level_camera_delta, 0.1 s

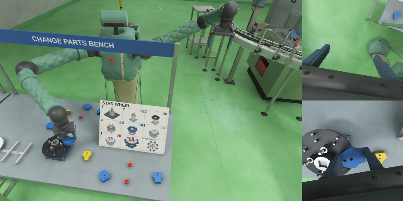R -465 873 635, 0 100 0, 97 0 24, 57. L 442 456 1063, 0 100 0, -100 0 5, 110. Base. Camera 970, 2 66 75, 100 -3 0

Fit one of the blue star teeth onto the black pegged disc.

R499505500500500500490 L500500500 B500500500
